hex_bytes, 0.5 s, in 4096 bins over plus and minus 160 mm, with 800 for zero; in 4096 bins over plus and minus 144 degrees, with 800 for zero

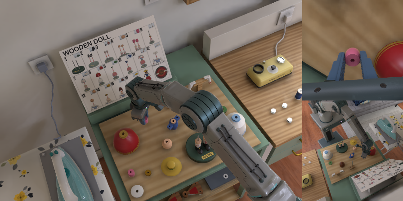R -141 1134 683, 1 100 0, -35 0 -94, 26. Camera 1201, -8 82 56, 100 10 0

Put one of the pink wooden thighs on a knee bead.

C328D24197FC80181ACF5
